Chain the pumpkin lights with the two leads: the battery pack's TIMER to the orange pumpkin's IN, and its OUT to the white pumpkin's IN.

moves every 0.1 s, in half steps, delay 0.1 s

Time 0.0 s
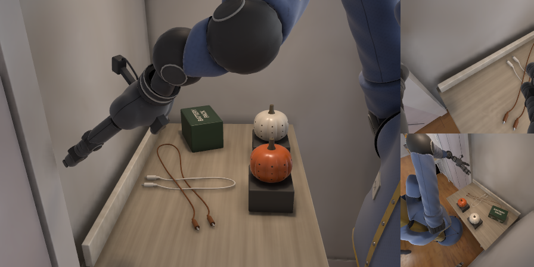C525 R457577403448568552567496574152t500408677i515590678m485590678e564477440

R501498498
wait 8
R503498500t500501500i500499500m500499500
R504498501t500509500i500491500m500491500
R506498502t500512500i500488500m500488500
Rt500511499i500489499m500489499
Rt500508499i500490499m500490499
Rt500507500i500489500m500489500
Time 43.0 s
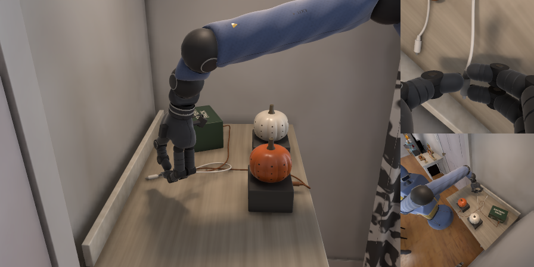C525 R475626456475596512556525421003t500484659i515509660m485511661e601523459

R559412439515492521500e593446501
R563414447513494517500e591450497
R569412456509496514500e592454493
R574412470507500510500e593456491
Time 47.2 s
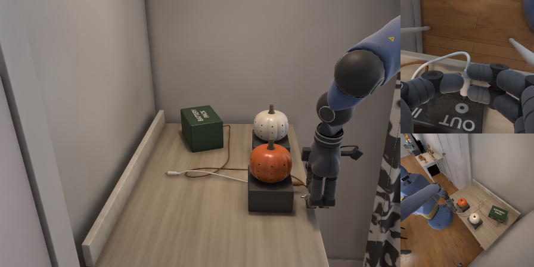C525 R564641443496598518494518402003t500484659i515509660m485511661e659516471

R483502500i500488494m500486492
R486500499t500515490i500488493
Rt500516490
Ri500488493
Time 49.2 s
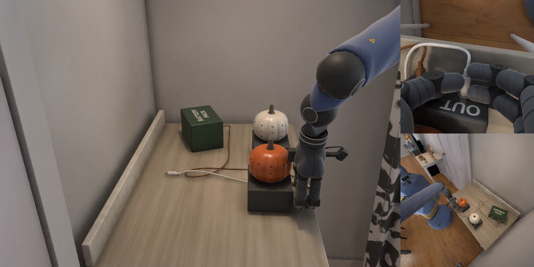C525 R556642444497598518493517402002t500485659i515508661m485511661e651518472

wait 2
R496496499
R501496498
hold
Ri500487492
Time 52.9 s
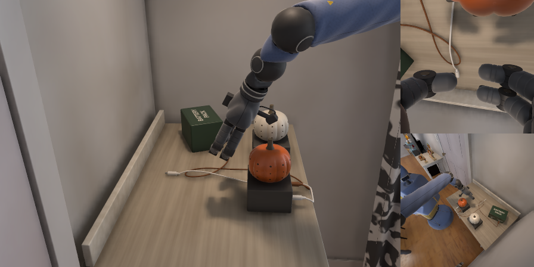C525 R505616466462589526474516405024t500476659i515523660m485523660e644517470

R416560550487498483500e395546505
R418562551485496479500e383546494
R423556548485496477500
R432550542486496475500
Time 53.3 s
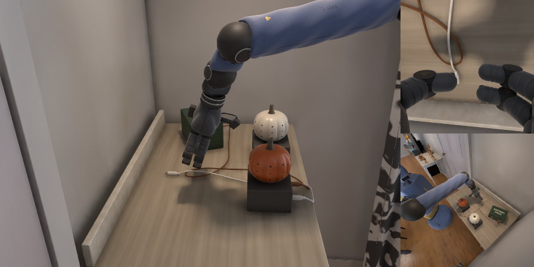C525 R488629477475596514478509403024t500476659i515523660m485523660e621526470

R444542536487496478500
R453536530487498481500
R464526526492498484500
R473520517495498486500
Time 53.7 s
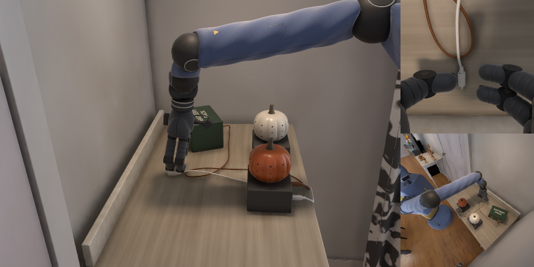C525 R477639485491600503481501402024t500476659i515523660m485523660e596534464

R485508507
hold
hold
hold
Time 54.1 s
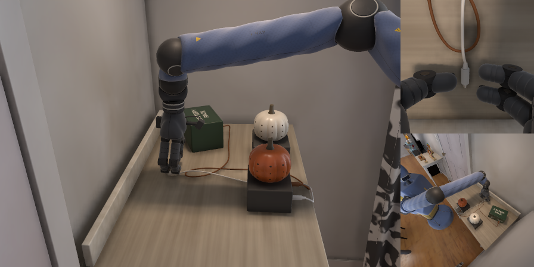C525 R474641487495600501482500402024t500476659i515523660m485523660e586537459

hold
R501518496500496500500
R502536494500492500500
R501540496
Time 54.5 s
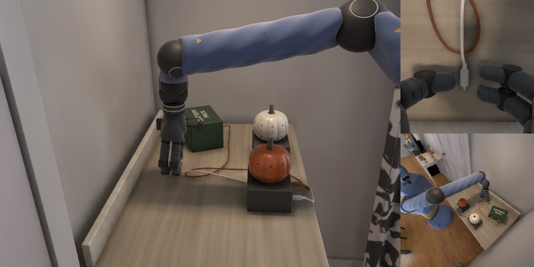C525 R474643486495600501484500401024t500476659i515523660m485523660e587538460

R500530497
R500514497
hold
hold
R500498500
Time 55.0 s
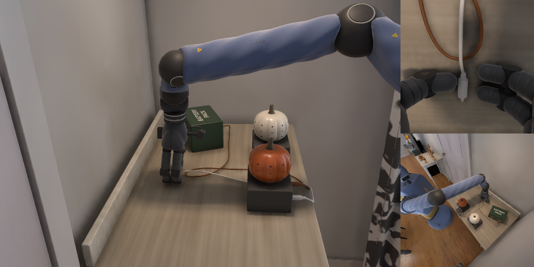C525 R474648486495600501486500401024t500476659i515522659m485523660e587541462

R499492502
R500492500i500501502
Ri500500501
hold
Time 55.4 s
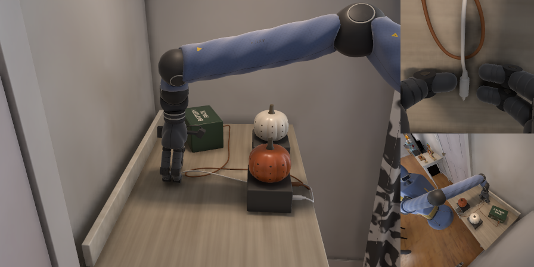C525 R475648486495600501486500401024t500476659i515523661m485523660e587541461

hold
Rt500505500i500494500m500495500
Ri500494500
Ri500494500m500494500
Rt500503500i500494499m500494500
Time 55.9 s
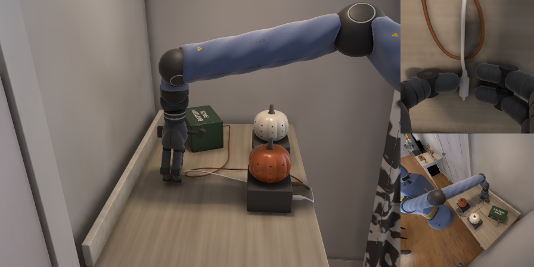C525 R475648486495600501486500401016t500480659i515518661m485519660e587541461

Rt500503500i500494499m500494500
Rt500503500i500494500m500494500
Rt500504500i500495500m500494500
Rt500504500i500495500m500494500
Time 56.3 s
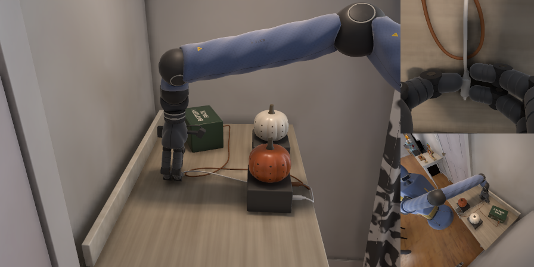C525 R475648486495600501486500401006t500483659i515511660m485512661e587541461

Rt500500499i500499499m500499499
Rt500503498i500497499m500497498
Rt500504497i500496498m500496497
Rm500496498
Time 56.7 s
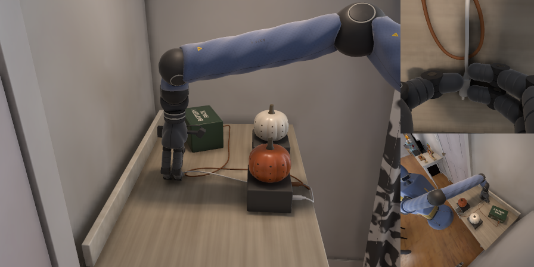C525 R475647486495600501486500401004t500484659i515509660m485511660e587541461

hold
hold
R500494497
R500488497
R498482499
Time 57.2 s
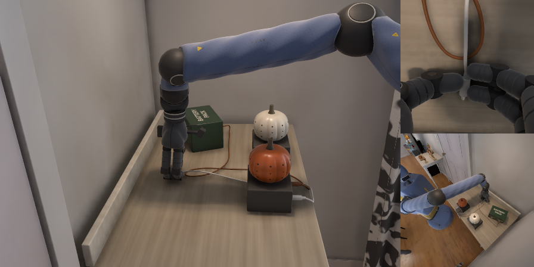C525 R475647486495600501486500401003t500484659i515509660m485511660e587541461

R500478497
R500480497
hold
hold
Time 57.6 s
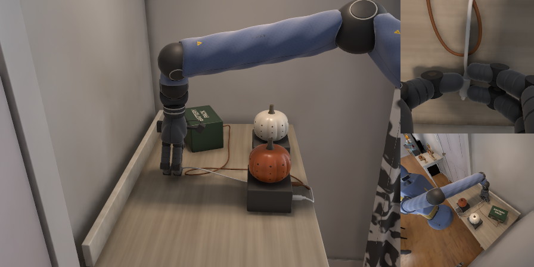C525 R474643486495600501485500401003t500484659i515509660m485511660e587539460

hold
hold
R516482499507496508500t500505498e532482514
R534462500515492513500t500507496i500495497m500494497
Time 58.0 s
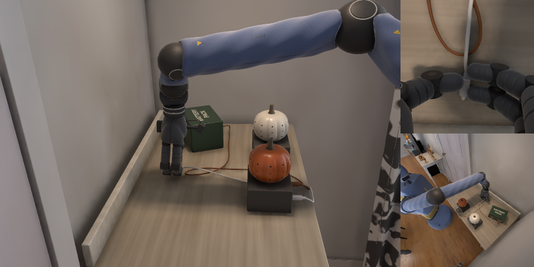C525 R474644486494600501486501401003t500484659i515509660m485511660e587539460

R556438501522490521500
R566426498524490525500
R577418499526490526500
R582416496527488524500e648446521
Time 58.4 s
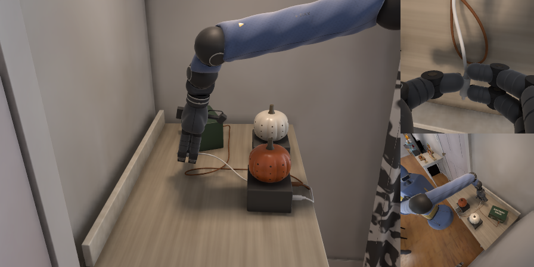C525 R486630487478596517492515402003t500484659i515509660m485511661e610528467

R586420494526490522500e642450509
R589424493523490519500e635460502
R596436494519492514500
R603446491516494509500
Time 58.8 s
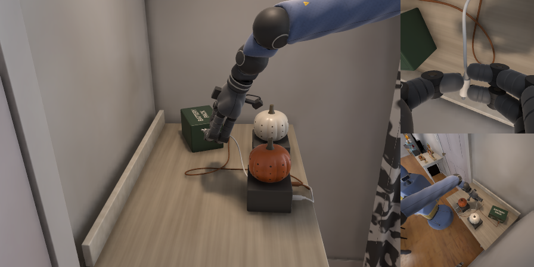C525 R505614487461586532495533406003t500484659i515509660m485511661e641516469

R610466489512498504500e615484495
R611484487510500500500e606490493
R612506485508500496500e598500498
R611522484e590510499
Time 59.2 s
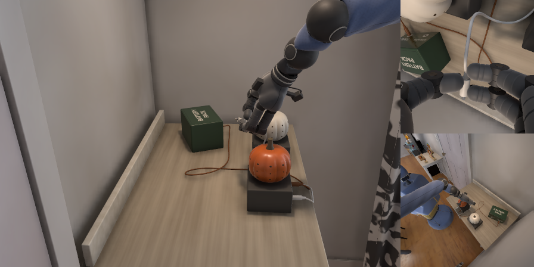C525 R529607486458581540495542409003t500484659i515509660m485511660e667512468

R607536486499502492500
R605548488497504488500
R600556491495506486500e560526506
R594560497491506486500e557528507
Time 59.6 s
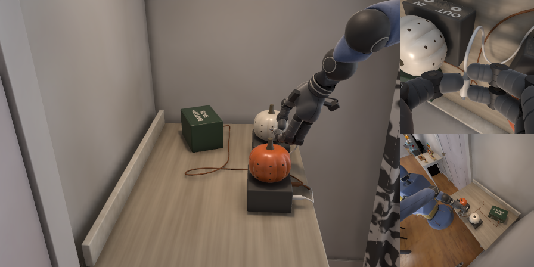C525 R553616483462583541496542409003t500484659i515509660m485511660e686515468

R589564510486506482500e551534512
R585566530481506481500e541544518
R569560558475506480500e531544522
R551550582471506479500
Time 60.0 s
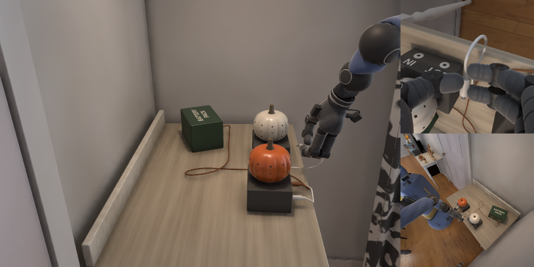C525 R572630487474591532497533405003t500484659i515509660m485511660e697522470

R529536593470506480500
R512526593471506482500
R501516583477504483500e445512522
R497512569481502486500e443506518
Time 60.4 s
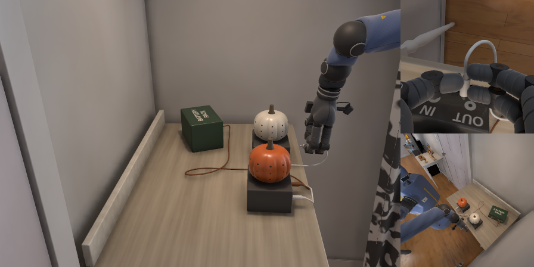C525 R578639507487599511496511401003t500484659i515508660m485511660e695530476

R495510551485502489500e447506516
R494508535489502492500
R494502518495502496500
hold
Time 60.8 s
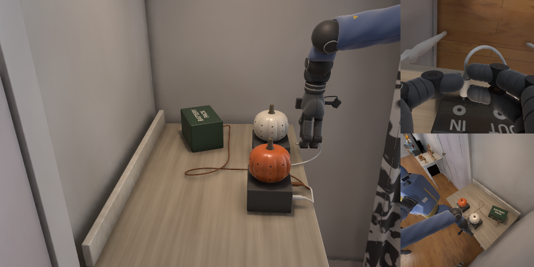C525 R577641517495600500496500400003t500484659i515508660m485511660e684530479

hold
hold
R490500500t500509495i500494497m500492496
R482502501500502500500t500513493i500491495m500489494
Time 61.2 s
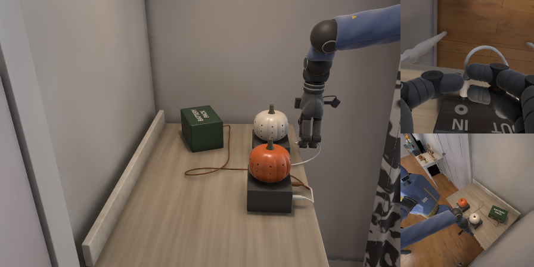C525 R577641517494600501495500400003t500484659i515508660m485511660e683531479

R480502500t500515491i500489494m500487493
R484500498502502501500
Rt500515490i500488493
Rm500486492
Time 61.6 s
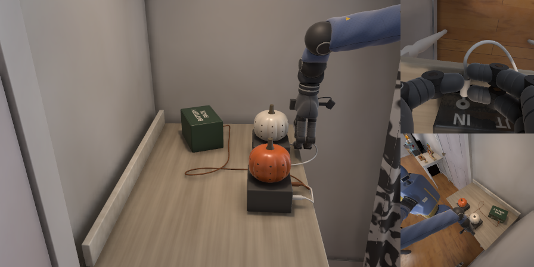C525 R573642518494600501494501400002t500485659i515508660m485511661e680531480

hold
hold
R496498499500502500500
R493498500498504499500
R491498499500504497500
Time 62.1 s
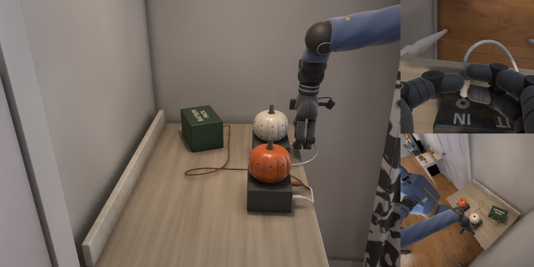C525 R573642518494600501493501400002t500485659i515508660m485511661e680531480

R492496497501504498500
R492496497
R491498499500502500500
R490498500
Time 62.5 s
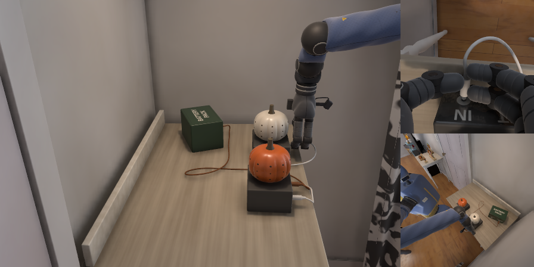C525 R571642518495600501491500400002t500485659i515508660m485511661e678531480

R488496499
R487496501
R486498499
R484496501
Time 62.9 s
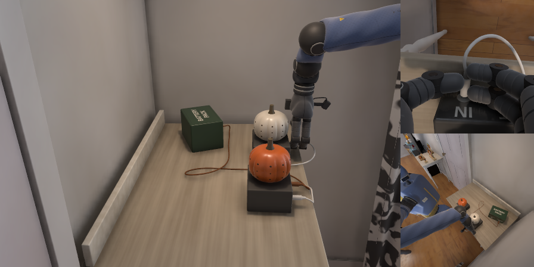C525 R570642518495600501490500401002t500485659i515508660m485511661e676531481

R483496500
hold
R490496500
hold
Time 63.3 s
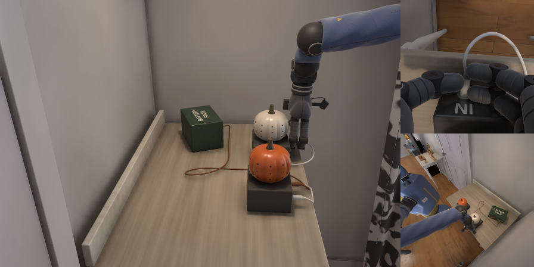C525 R569642518495600501490500400002t500485659i515508660m485511661e675532481

hold
R496496499
R500496497
R501496498
Rm500486493
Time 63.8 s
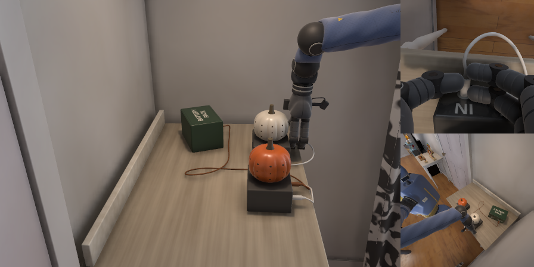C525 R569642518495600501491500400002t500485659i515508660m485511661e675532481

Rt500510493i500494495m500492494
Rt500500497i500505498m500502498
Rt500493500i500511499m500510499
Rt500491501i500512501m500511500
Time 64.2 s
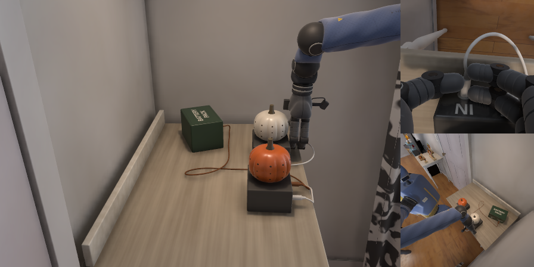C525 R569642518495600501491500400004t500485658i515510659m485512660e675532481

Rt500492502i500511502m500511501
Rt500497500i500505501m500508501
Rm500506500
hold
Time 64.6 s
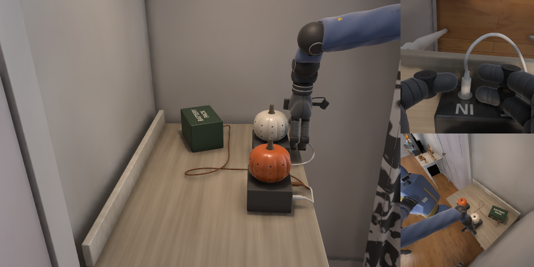C525 R569642518495600501490500400023t500477659i515521660m485523660e675532481

hold
Rm500501501
hold
Rm500500501
Rm500499501
hold
R500494497t500499500i500501500
R503478492508498503500
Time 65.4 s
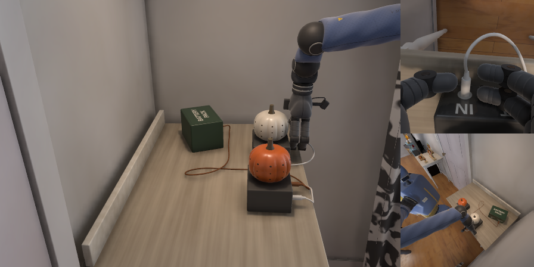C525 R569642518495600501490500400023t500477659i515521660m485524661e675532481

R507458490515496506500e537478483
R514434501527492510500e554468473
R513424522536488512500m500499499e563472472
R507438555535488510500e547488483
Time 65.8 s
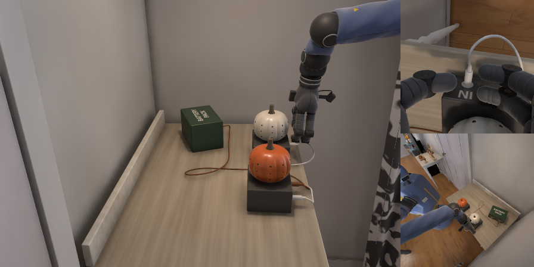C525 R571632519489598515494515401024t500476659i515522660m485523661e683527477

R499460586529490508500e524502495
R485480603524490505500e500510507
R472488603519490504500e479514515
R448494591515490503500e453516520
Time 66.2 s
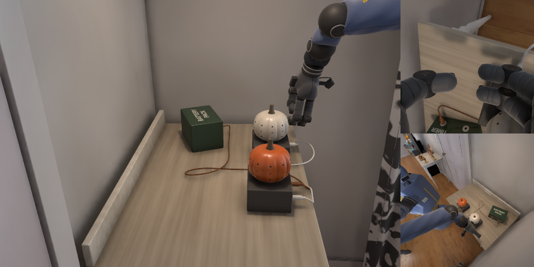C525 R569625538481593532501533406024t500476658i515522660m485523660e688525475

R427496576512490501500e430516521
R409498557507490500500e409514520
R396498541503492500500e397514516
R390500529498492499500e385516515
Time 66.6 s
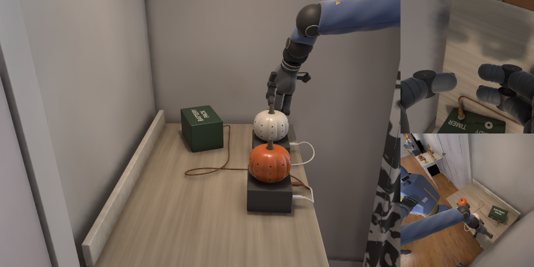C525 R553624554478591536508538408024t500476658i515522660m485523660e673527478

R387504522495492496500e376520511
R388510515492492494500e363526504
R390518511486492492500e351534498
R406526510483494490500e349546494
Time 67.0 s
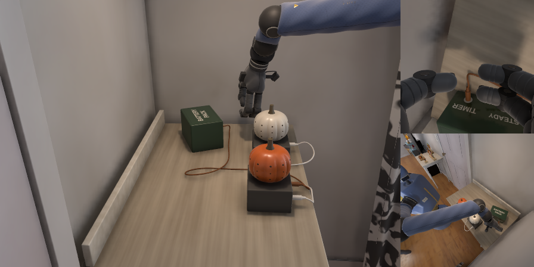C525 R529626558480594529515532406024t500476658i515522660m485523660e646530479

R422536508482494487500e349570496
R444544502482494487500e365580495
R464550498483496490500e381572490
R482542497487498491500
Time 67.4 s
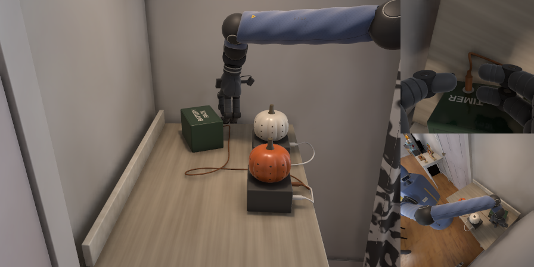C525 R514636560488598513521516404024t500476658i515522660m485523660e615542478

R491532496490498493500
R496514495
hold
hold
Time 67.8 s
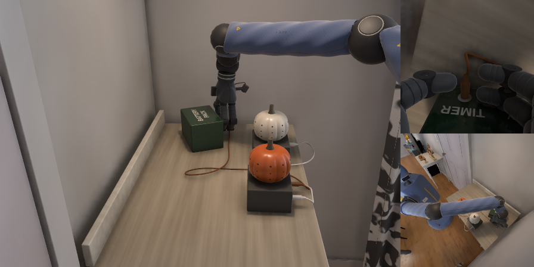C525 R512642559491599507523509403024t500476658i515522660m485523660e602549475

R500498497
hold
R500498497
hold
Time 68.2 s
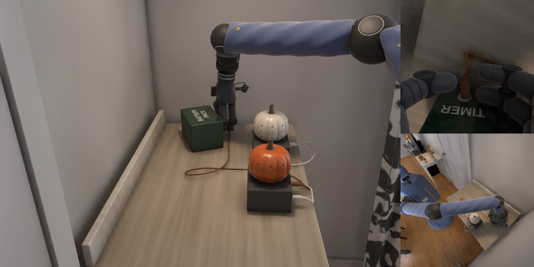C525 R512642559492599507523509403024t500476658i515522660m485523660e602549475

R502498497
R502498497
hold
hold
R495500496
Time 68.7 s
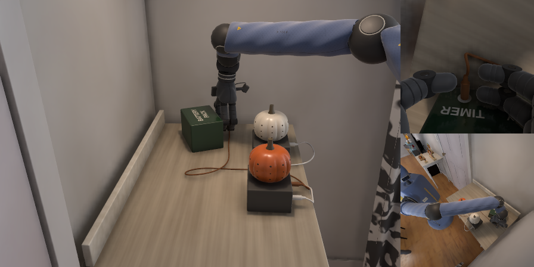C525 R513642559492599507523509403024t500476658i515522660m485523660e603549476

R492504494
hold
hold
R500496497t500504500i500495500m500496500
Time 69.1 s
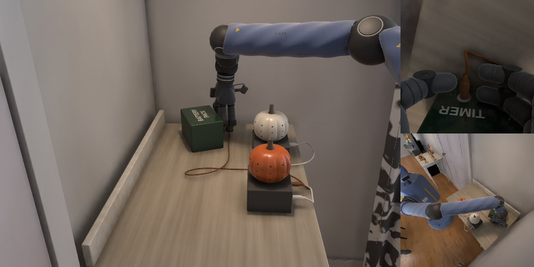C525 R512643559492599507523509403024t500476658i515522660m485523660e602550475

Rt500505500m500495500
Ri500495500m500495500
Rt500504500i500495500m500495500
Ri500495500m500495500
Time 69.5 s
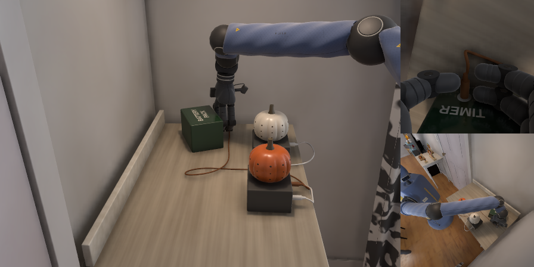C525 R512643559492599507523509403015t500480658i515517660m485518660e602550475

Rt500503500i500495500m500495500
Rt500504500i500494500m500495500
Rt500504500i500495500m500495500
Rt500499500i500494500m500495500
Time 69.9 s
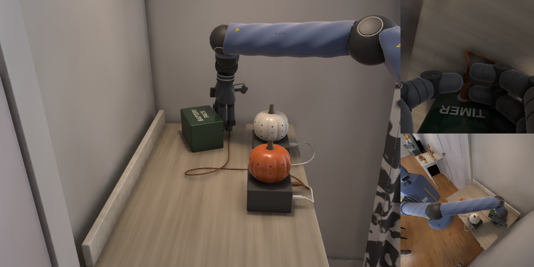C525 R512643559492599507523509403005t500484659i515511661m485512660e602550475

Ri500494499m500499500
Ri500493499
Rt500504498i500497498m500498499
Rt500505498i500498498m500497499
